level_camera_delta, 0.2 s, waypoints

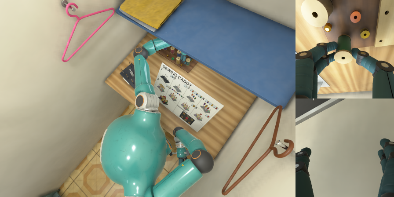R 85 964 -161, 6 1 -100, 36 93 3, 126, tips 0 -75 146, 12 74 147, -12 74 147. L 169 1003 589, 16 96 -21, 82 -1 57, 23, tips 0 20 145, 12 -21 146, -12 -19 146. Base. Camera 1073, -12 95 29, 99 13 0

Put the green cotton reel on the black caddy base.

R500500500 L457492485500497500485t500490497i500509498m500508498 B500500500
